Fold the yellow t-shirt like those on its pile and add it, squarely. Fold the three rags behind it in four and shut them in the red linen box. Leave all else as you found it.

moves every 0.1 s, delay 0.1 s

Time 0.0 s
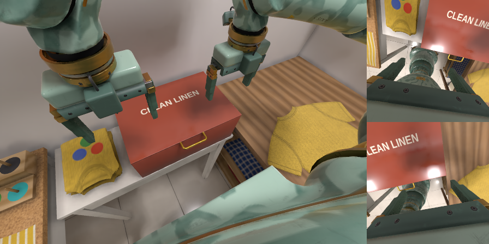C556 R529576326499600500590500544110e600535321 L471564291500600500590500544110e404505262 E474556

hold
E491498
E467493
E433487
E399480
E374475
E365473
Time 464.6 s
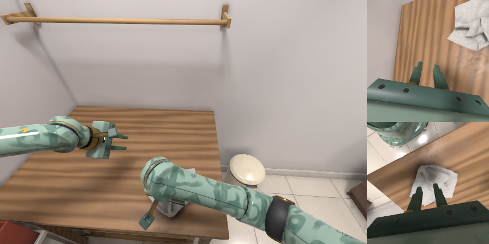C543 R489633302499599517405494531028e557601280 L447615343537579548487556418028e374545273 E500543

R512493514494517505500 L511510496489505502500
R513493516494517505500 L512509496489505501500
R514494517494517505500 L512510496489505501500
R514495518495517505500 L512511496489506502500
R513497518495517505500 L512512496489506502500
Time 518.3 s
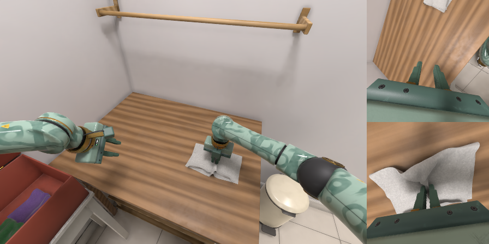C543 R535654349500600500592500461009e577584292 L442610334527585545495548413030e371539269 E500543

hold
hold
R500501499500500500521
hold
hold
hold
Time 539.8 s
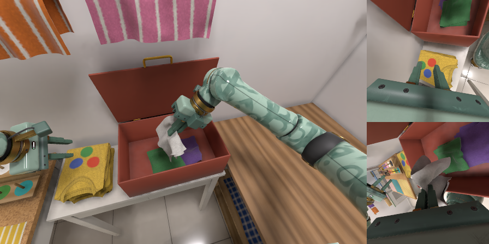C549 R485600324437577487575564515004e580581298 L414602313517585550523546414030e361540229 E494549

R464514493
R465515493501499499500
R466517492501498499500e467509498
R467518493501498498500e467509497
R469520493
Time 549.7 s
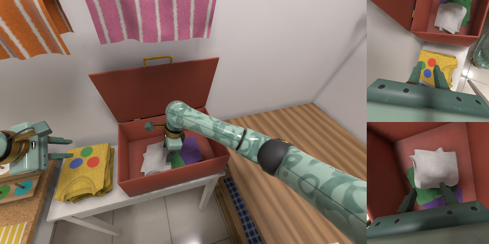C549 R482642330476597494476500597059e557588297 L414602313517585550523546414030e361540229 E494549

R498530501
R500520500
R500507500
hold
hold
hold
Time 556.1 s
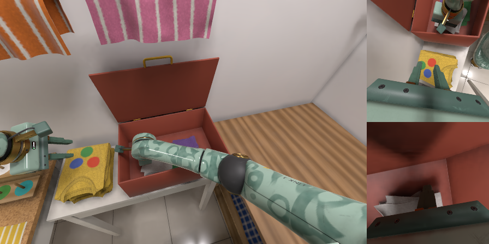C549 R452655340471587541478453585000e532591288 L414602313518585550523546414030e361540229 E494549

hold
R500502500
R500503500
hold
R501501500
hold
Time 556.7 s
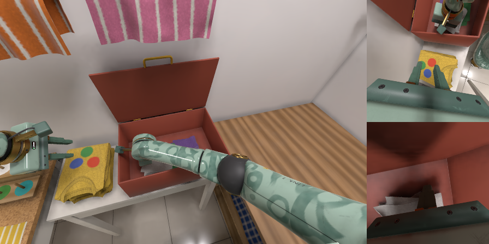C549 R452656340471587541478453585000e531591288 L414602313518585550523546414030e361540229 E494549

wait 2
R500500499
R500501499
R500501500
hold
R500500500
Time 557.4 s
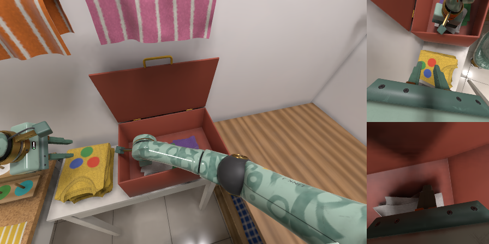C549 R452656340471587541478453585000e531591288 L414602313518585550523546414030e361540229 E494549

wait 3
R500501500
hold
hold
R500501503501500501500
R499501506
R499501509502500501500
R498501509502500500500
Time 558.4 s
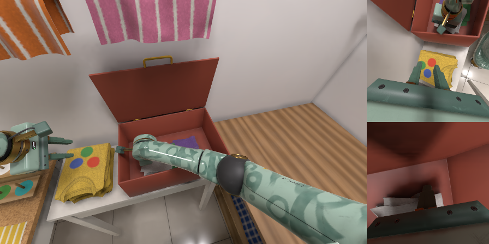C549 R452657342471586541478452585000e531590288 L414602313517585550523546414030e361540230 E494549

R498500509503500500500
R498500508
R499501506
hold
R500500500501500501500
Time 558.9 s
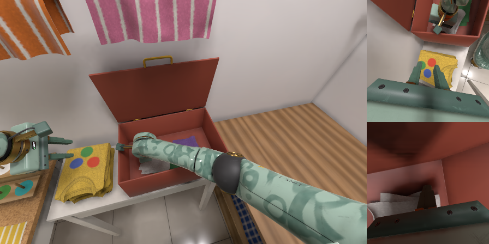C549 R451657346471585544479449583000e528588288 L414602313517585550523546414030e361540230 E494549

hold
R500501500500500500500
hold
hold
R502485498499500500500
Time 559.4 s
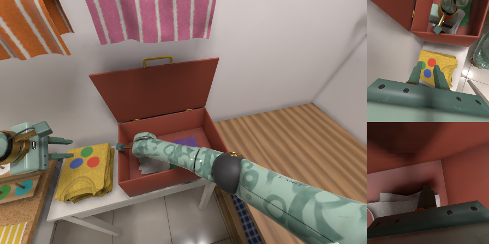C549 R451657346470584545479449583000e528588288 L414602313518585550523546414030e361540230 E494549

R505469496
R511461496499500500500
R517463495498500500500
R523466495498500501500
R526467496498499501500e534500511
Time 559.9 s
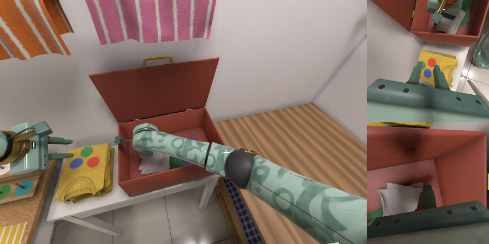C549 R456641343470585543479450584000e541590292 L414602313518585550523546414030e361540229 E494549

R528468496499499501500
R527468496501499501500
R527468497503499502500
R528468498505499503500
R529469499506499503500
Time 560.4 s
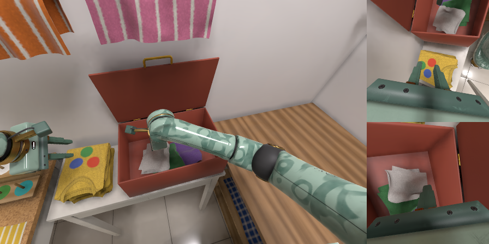C549 R471624341467583544479448583000e559590295 L414602313518585550523546414030e361540229 E494549

R530470499506499503500
R530471499506499503500
R529474499506499503500
R519483500
R508493500
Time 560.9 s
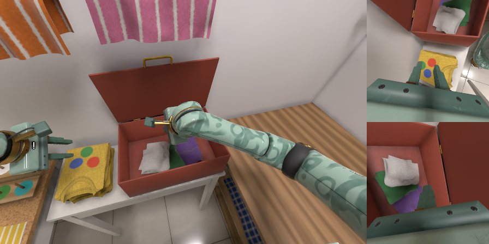C549 R484611341462577551481439577000e573589295 L414602313518585550523546414030e361540229 E494549

hold
hold
B499500500
B491500500
B477500500
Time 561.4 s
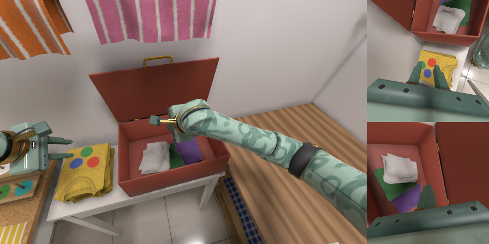C549 R486610341461576552481438576000e575588294 L414602313518585550523546414030e361540228 E494549

R500498497501500500500 B462500500
B451500500
B445500500
B446500500
B454500500
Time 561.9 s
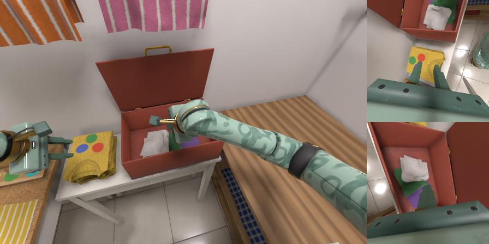C549 R486609341461576552481438576000e575588292 L414602313518585550523546414030e361540227 E494549

B466500500
R500501502 B482500500
hold
hold
hold
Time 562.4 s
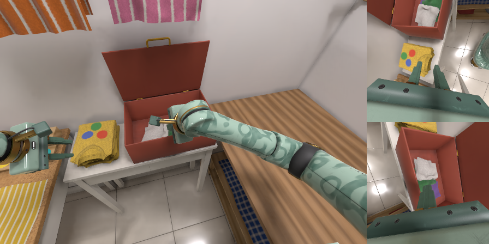C549 R486610341461576552481438576000e575588295 L414602313517585550523546414030e361540229 E494549

hold
hold
hold
R502487507506500501520
R503473513513501503500
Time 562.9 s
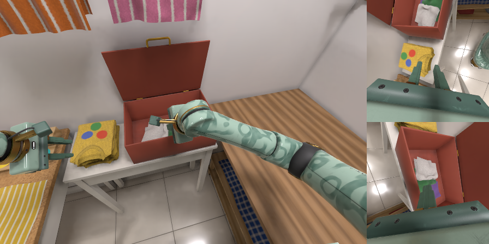C549 R486609341461576553481437576000e575588295 L414602313518585550523546414030e361540229 E494549

R504466517516501504500
R503468517515501503500
R502468518515500503500
R502469518516500504500
R501469519516501504500
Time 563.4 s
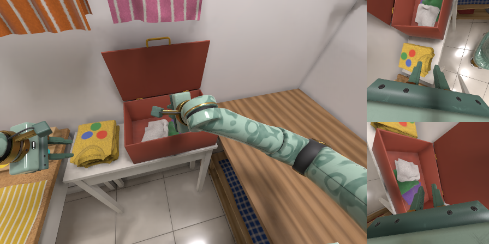C549 R488594349459559570485420558020e577586296 L414602313518585550523546414030e361540229 E494549

R500469518516501503500
R499469519516501503500
R499470519516500504500
R498471520516500504500
R497471520516500504500
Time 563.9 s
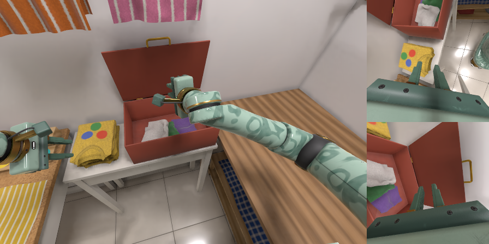C549 R488577360456531584492405531020e578582298 L414602313518585550523546414030e361540229 E494549

R496471520516500504500
R496472521516500504500
R496472522516500504500
R496473522516500505500
R495474523515500505500
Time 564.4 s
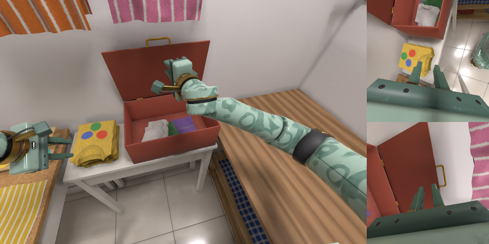C549 R485562371455503589499400503020e576580301 L414602313517585550523546414030e361540229 E494549

R495476522514500504500
R497484514510500502500
hold
hold
hold
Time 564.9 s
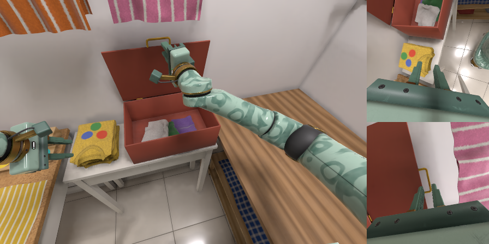C549 R484554379455487588503401486020e572579302 L414602313517585550523546414030e361540229 E494549

hold
hold
R497498507
R494497514
R492496518
R491496518e488489508
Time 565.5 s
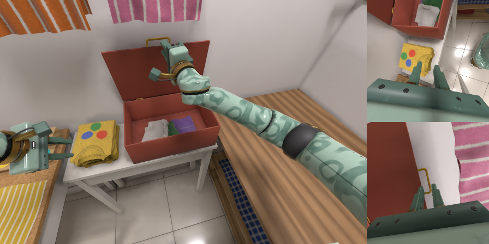C549 R482554382455487588503401486020e569577303 L414602313517585550523546414030e361540229 E494549

R492497517
R492497517
R492497517
R492496515
R496498509
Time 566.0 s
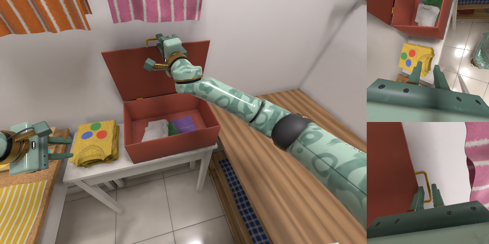C549 R478552391455486588503401486020e564573306 L414602313517585550523546414030e361540229 E494549

R499499503
hold
hold
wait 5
R500499500500500500496
hold
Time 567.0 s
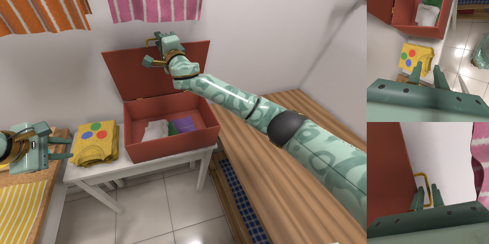C549 R477552394455487588503401487020e561572307 L414602313518585550523546414030e361540229 E494549

R499499500500500500496
hold
R500499500500500500497
hold
R501500500500500500497
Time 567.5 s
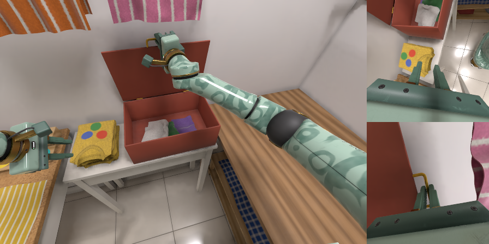C549 R477552394455487588503401487008e561572307 L414602313518585550523546414030e361540229 E494549

hold
hold
R501502496499500499500
R502503492498500499500
R503504487497500498500
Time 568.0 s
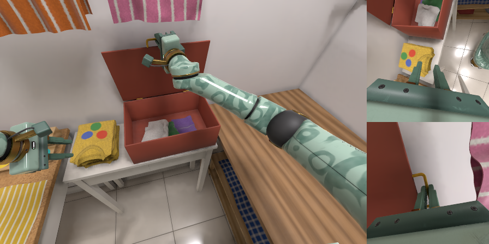C549 R477552393455487588504401488007e562572307 L414602313518585550523546414030e361540229 E494549

R504506485496500497500
R505508481495500497500
R506510477494500497500
R507512474493501497500e515504496
R507514474492500497500
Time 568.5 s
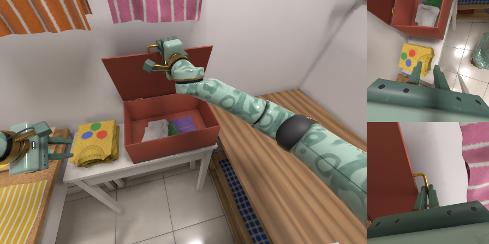C549 R479555383455496589502400496007e569575305 L414602313518585550523546414030e361540229 E494549

R506515474492500496500
R506517474492500496500
R506518475493500497500
R505519476493500497500
R505520477493500497500
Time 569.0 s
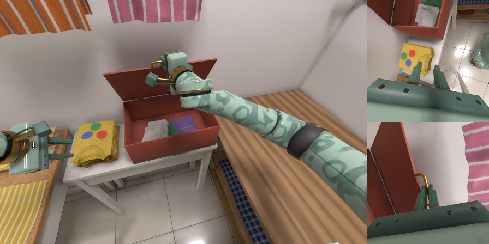C549 R483563369455509589499400509007e574580301 L414602313518585550523546414030e361540230 E494549

R505521477492500497500
R504523478492500497500
R504522480493499497500
R502515487
hold
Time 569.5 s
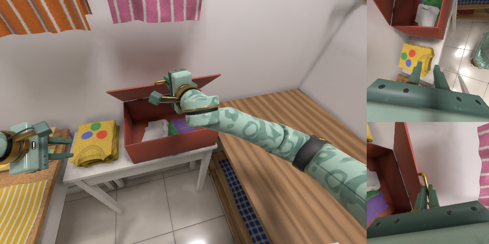C549 R486573358455521587495402521007e577585297 L413602313518585550523546414030e361540229 E494549

hold
hold
R500509494497500499500e501500499
R502518486495500498500e503505495
R503524482494500498500e504509492
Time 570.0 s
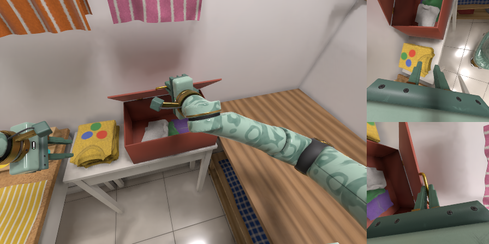C549 R487576355456524586495403524007e578585296 L413602313517585550523546414030e361540229 E494549

R502525483495500498500
R502526483495500498500
R502528484495499498500
R502528485496499499500
R502528486496500499500
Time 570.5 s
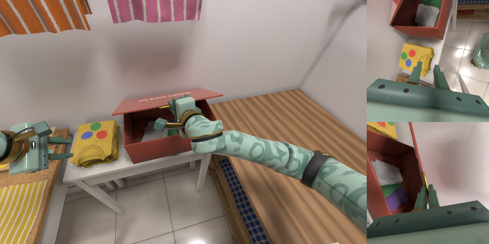C549 R489590346456533584492406533007e582592289 L414602313518585550523546414030e361540229 E494549

R502528487497500499500
R502529488497500499500
R502529489
R501529491498499499500
R501530492497499499500e504504493
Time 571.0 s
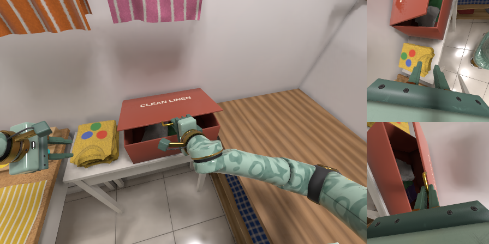C549 R490605340457537582491408537007e584597282 L414602313517585550523546414030e361540229 E494549

R501529493497500499500e503503493
R501526495e502504493
R500522496498500500500
R500518497
R500513497499500499500
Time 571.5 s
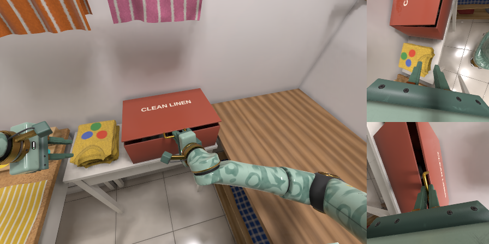C549 R491618338457541581490409541007e585599280 L414602313517585550523546414030e361540229 E494549

R500511498499500499500
R500509498
R500505498499500500500
hold
hold
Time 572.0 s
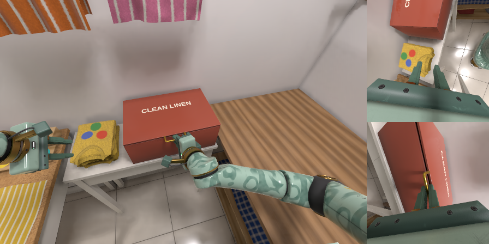C549 R491623338458542580489410542007e585600278 L414602313518585550523546414030e361540229 E494549

hold
R500501499
R500503499
R500504499
R500503499
hold
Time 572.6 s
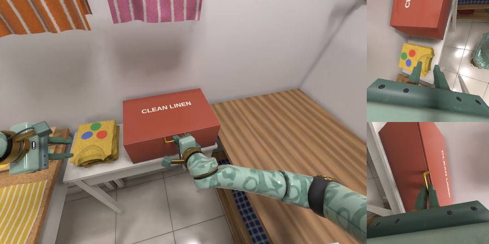C549 R491624338458542580489410542007e585600278 L414602313517585550523546414030e361540229 E494549

hold
R500502499499500500540 L500500500500500500540
R501501497499500500540 L500499500500500500540
R505496489500500500540 L500499500500500500540
R509492481500500500540 L500499499500500500540
R512489478500500500540 L500500499500500500538
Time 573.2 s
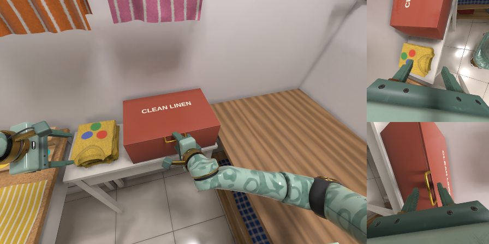C549 R492623334457542580490410542047e587601275 L414602313518585550523546414087e361540229 E494549

R512487481499500500540
R512486485498499500540e516493498
R513484488496497500523e518489502
R515482490495497500500e520487503 L501499500
R516481491495497501500
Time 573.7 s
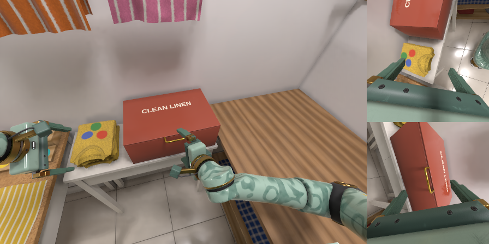C549 R499616326455546577488412545110e596597274 L413602313518585550523546414110e361540229 E494549

R517478495496497501500
R516479498496497501500
R511486500497498500500
R504494500
hold
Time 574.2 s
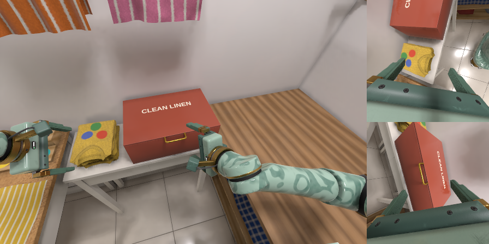C549 R506607324451550572487415551110e603590275 L414602313518585550523546414110e361540229 E494549

hold
hold
hold
hold
hold
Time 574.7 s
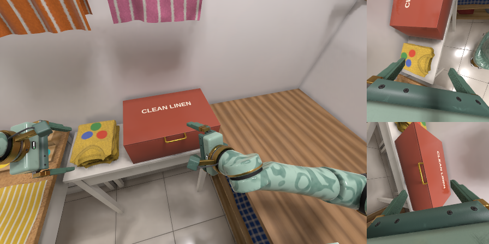C549 R506607324451550572487415551110e603591275 L414602313518585550523546414110e361540229 E494549

hold
hold
hold
hold
hold
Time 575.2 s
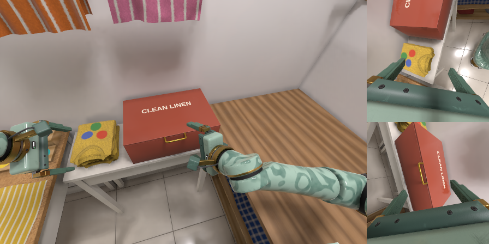C549 R506607324451550572487415551110e603591275 L414602313518585550523546414110e361540229 E494549

done
